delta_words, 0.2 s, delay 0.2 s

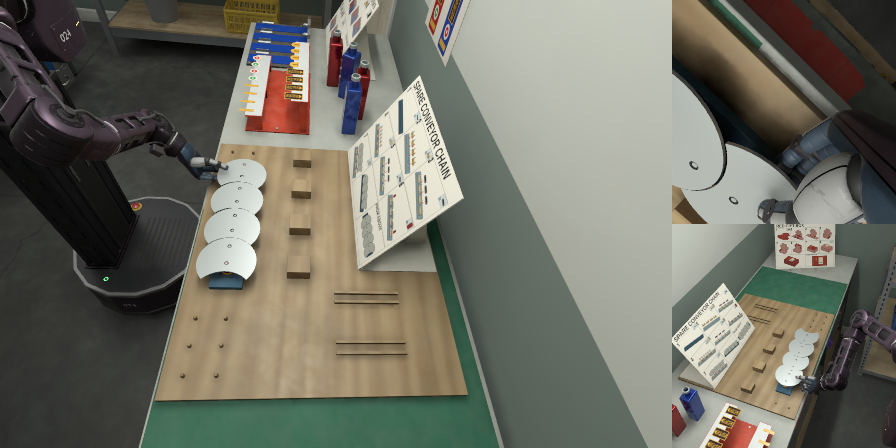R -226 650 661, 100 7 0, -7 99 -8, 11, tips 13 28 105, 20 51 106, 5 51 105, -8 34 53, -19 34 47. Base. Camera 1527, 8 78 61, 99 -11 0

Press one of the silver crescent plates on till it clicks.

R left 31 up 9 tipleft 5 open 1t500500500i500500500r500499503l501499504 B500500500
